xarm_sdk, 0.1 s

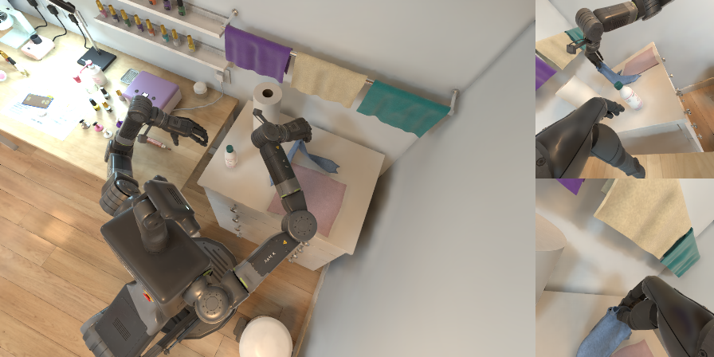R 698 -15 489, 38 -9 -92, 88 -28 39, 0, tips 14 40 125, 20 54 126, 3 53 125, -12 47 122, -28 49 109. L 392 280 431, 11 -14 -98, -63 75 -18, 96, tips 15 12 123, 21 -106 124, 4 -106 125, -13 -107 122, -28 -104 102. Base. Camera 148 -302 1397, 33 25 -91, 69 -73 5
right.set_servo_cartesian([697.7, -15.0, 489.2, 156.9, -1.7, 72.9])
right.set_gripper_position(0)
right.move_thumb(14.4, 40.1, 125.3)
right.move_index(19.6, 53.7, 126.4)
right.move_middle(3.3, 52.8, 125.2)
right.move_ring(-12.4, 47.1, 121.5)
right.move_little(-28.0, 49.3, 108.7)
left.set_servo_cartesian([392.1, 279.5, 430.9, -169.8, -0.2, -139.9])
left.set_gripper_position(850)
left.move_thumb(15.1, 12.0, 123.1)
left.move_index(21.1, -105.7, 124.2)
left.move_middle(4.0, -106.2, 125.3)
left.move_ring(-12.5, -106.9, 121.5)
left.move_little(-28.1, -104.4, 102.2)
base.move(0.0, 0.0, 0.0)

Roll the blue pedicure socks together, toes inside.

right.set_servo_cartesian([689.3, -13.1, 501.2, 154.6, 0.0, 73.9])
right.set_gripper_position(2)
right.move_thumb(18.4, 73.8, 108.9)
right.move_index(19.5, 33.5, 117.3)
right.move_middle(4.4, 44.2, 121.0)
right.move_ring(-12.3, 47.9, 121.4)
right.move_little(-27.9, 49.9, 109.2)
left.set_servo_cartesian([392.2, 279.5, 430.7, -169.8, -0.1, -139.9])
base.move(0.1, 0.0, 0.0)
